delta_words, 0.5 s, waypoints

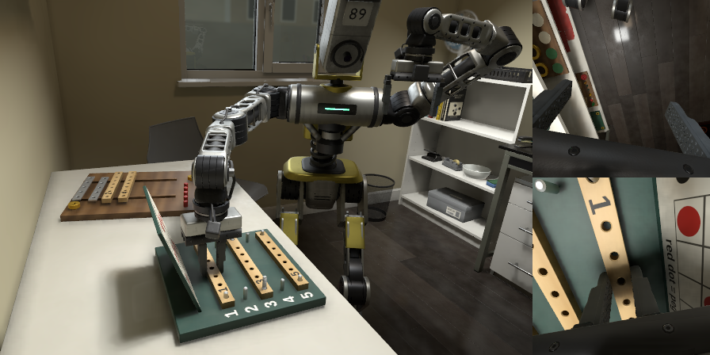R -94 450 667, 0 100 0, -92 0 -39, 23. L 369 165 967, 0 100 0, 100 0 -4, 110. Base. Camera 486, 1 35 94, 100 -4 0

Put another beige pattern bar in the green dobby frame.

R up 8 tipaway 0 open 15 L right 0 B500500500
